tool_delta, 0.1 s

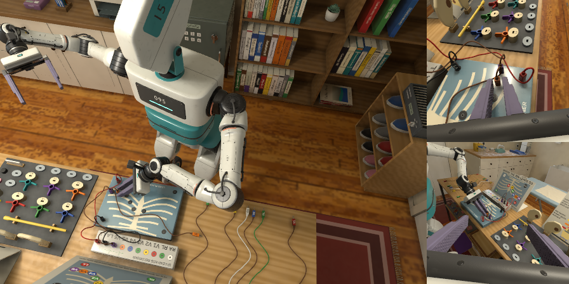R -630 793 711, 50 44 -75, -83 0 -56, 128. L -363 1091 441, -72 69 -12, -17 0 99, 20. Base. Camera 1145, 2 84 53, 100 -2 0

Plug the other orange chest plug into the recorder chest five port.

R500500500 L500499490500500500500 B500500500
